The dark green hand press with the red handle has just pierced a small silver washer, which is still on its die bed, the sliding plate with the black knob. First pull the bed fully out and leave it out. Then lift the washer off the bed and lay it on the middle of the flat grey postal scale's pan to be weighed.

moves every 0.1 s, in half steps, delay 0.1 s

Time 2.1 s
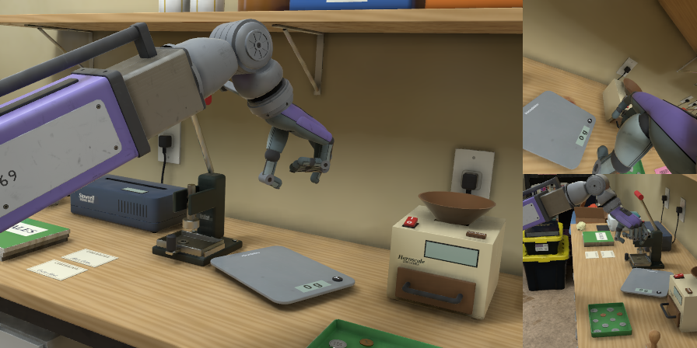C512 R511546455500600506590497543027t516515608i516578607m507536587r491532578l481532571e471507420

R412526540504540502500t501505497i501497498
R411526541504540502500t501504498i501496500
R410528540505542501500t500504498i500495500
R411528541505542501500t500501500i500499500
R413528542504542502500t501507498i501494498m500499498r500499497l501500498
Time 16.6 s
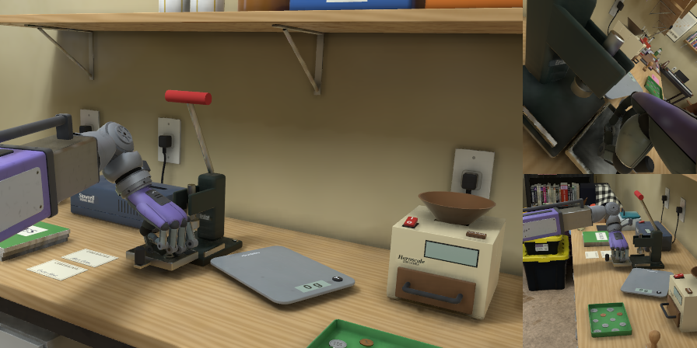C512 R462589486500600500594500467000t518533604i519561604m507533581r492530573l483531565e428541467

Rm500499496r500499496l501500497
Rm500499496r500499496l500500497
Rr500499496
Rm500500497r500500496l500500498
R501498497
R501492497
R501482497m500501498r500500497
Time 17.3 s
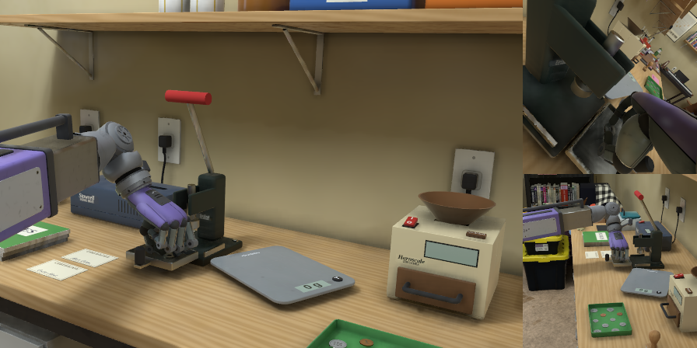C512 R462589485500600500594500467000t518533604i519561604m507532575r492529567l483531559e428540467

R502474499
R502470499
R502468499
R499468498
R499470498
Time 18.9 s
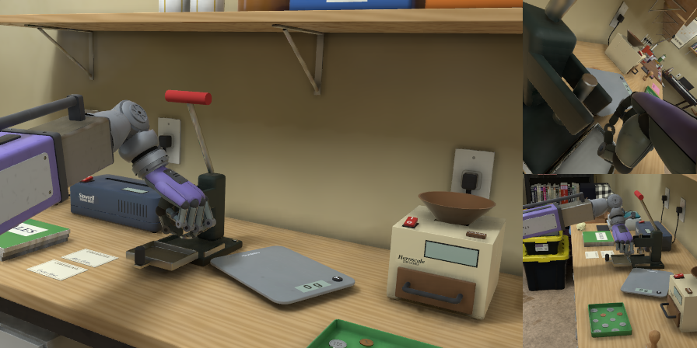C512 R473579484500600499598500479000t518534604i519561604m507533573r492529566l483531558e439532462

R596494485502460499500
R596496485500460500500
R596502485502462499500
R594510486502466499500
R585526487502476499500
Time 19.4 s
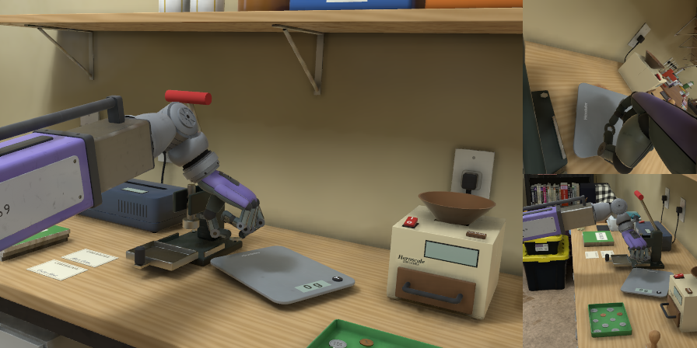C512 R496579482499600500599501511000t518534604i519561604m507533573r492529566l483531558e459532453

R571540490
R547542493
R526538496
R510524497
R503516498
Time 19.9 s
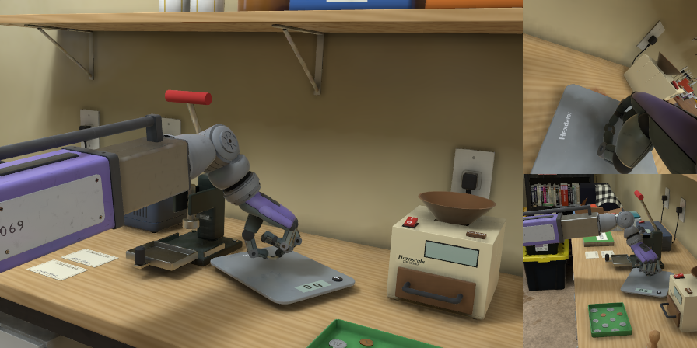C512 R509587481499600500598501518000t518534604i519561604m507533573r492529566l483531558e469540451

R501508497
R499504498
R499502498
hold
hold
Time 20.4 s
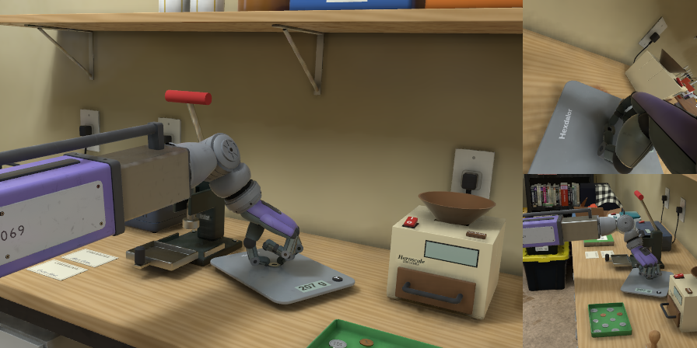C512 R509589481500600500598500518000t518534604i519561604m507533573r492529566l483531558e469541451

hold
Rt499501499i500497499r500500499
Rt500499500i500500499r500500501
Ri500501500r499500500
Rt500499500r500500499
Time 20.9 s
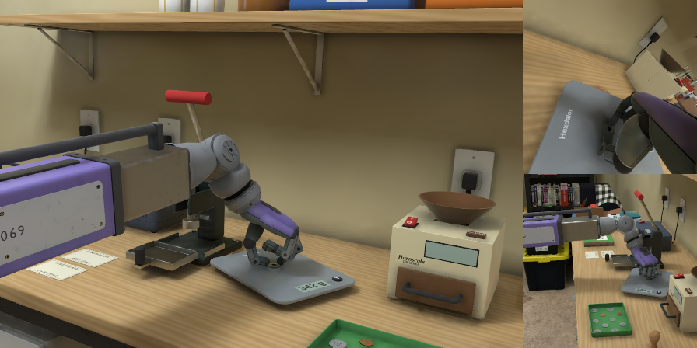C512 R509589481500600500598500518000t518533604i519561604m507533573r492529567l483531559e468541451

Rt500498500i500503501m500500503r500500502l500500502
Rt500496500i499505501m500501508r500502505l500500506
Rm500502509r499501506l500500505
Rm500503508r499502505
Rm500501503r499501503l500500502
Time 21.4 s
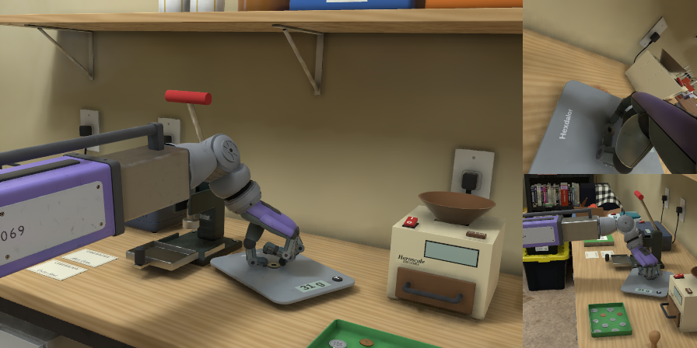C512 R509589481500600500598500518006t518529604i518566605m507534581r492530572l483531563e468541451

Rm500501503r500501503l500501502
R502494499t500497500i499504501l500501502
R502488499m500501503r500500502l500501502
R501474497i499503500r500500502l500501505
R499460494t499496500i499503500
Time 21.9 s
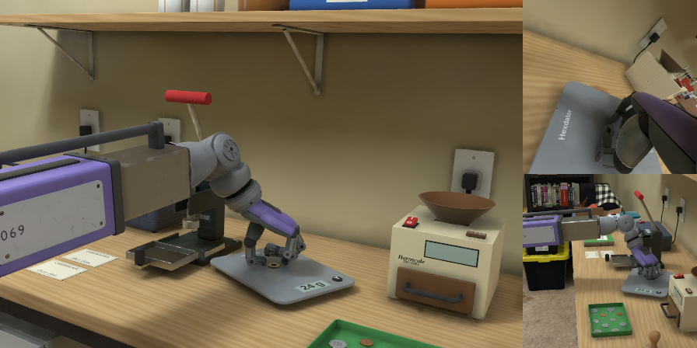C512 R509587481500600500598500518012t518526604i517570606m507536586r492531577l482532567e469539451

R500442484t499497500l500501502
R500426472t499495501i500505500l500501502
R502418460
R499420452
R500436453l500500501
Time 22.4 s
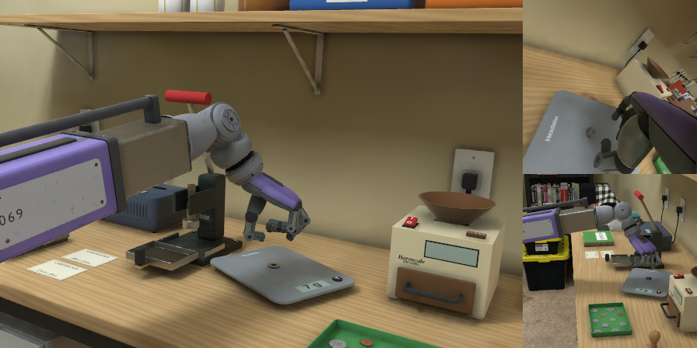C512 R510573475500600500598500518020t517521605i517575606m507536586r492531578l482533570e468526445

R502452464
R501472478
hold
hold
R501500497
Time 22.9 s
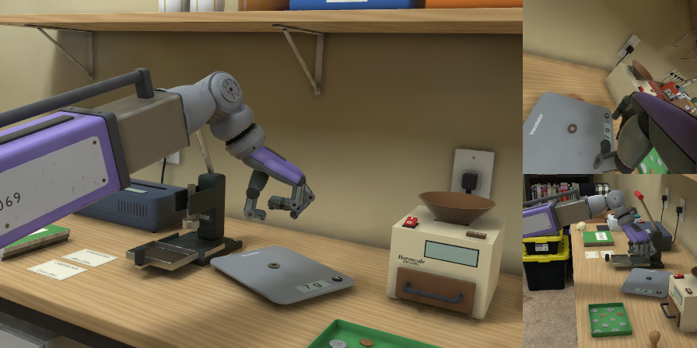C512 R510564469500600500598500518020t517520605i517575606m507536586r492531578l482532570e468520441

hold
hold
hold
hold
hold
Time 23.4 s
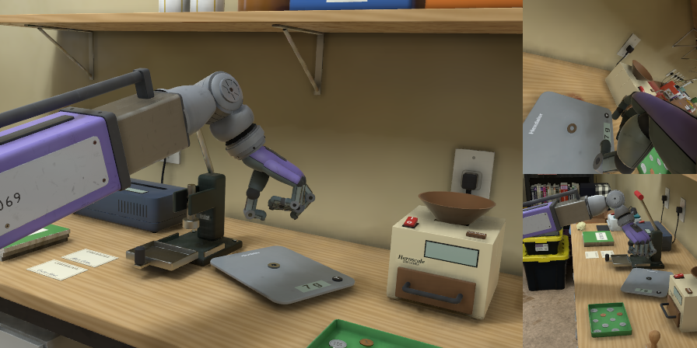C512 R510564469500600500598500518020t517520605i517575606m507536586r492531578l482532570e468520441

hold
hold
hold
hold
hold
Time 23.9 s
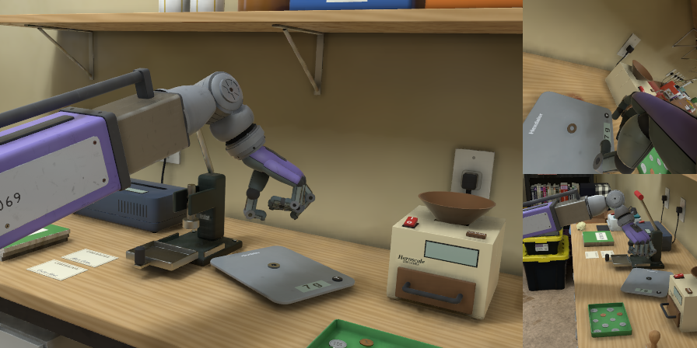C512 R510564469500600500598500518020t517520605i517575606m507536586r492531578l482532570e468520441

done
